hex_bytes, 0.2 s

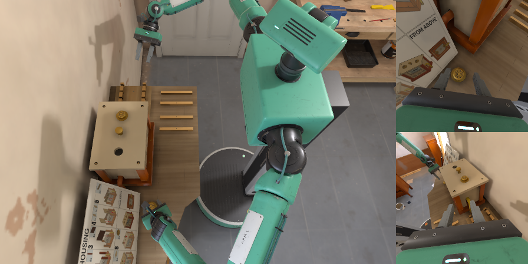R -201 918 809, -24 53 -81, -96 1 28, 40. L -147 1191 222, -32 78 54, 85 -1 52, 56. Base. Camera 1283, 4 90 44, 100 -5 0

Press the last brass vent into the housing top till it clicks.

800800800800800800A247CC7F68878008008007CA800800800
